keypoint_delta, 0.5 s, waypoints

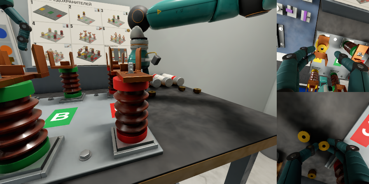R 4 120 388, 0 100 1, -68 1 -73, 18, tips 0 -17 145, 12 18 146, -12 18 147. L -360 -37 310, 0 100 -1, 89 1 46, 49, tips 0 39 146, 12 -27 147, -12 -27 147. Base. Camera 142, 0 30 96, 100 0 0

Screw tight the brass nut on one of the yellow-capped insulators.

R500499500490501489510501511t500507498i500495499m500495498 L500501500486500493515500508t500487500i500505499m500505499 B500500500
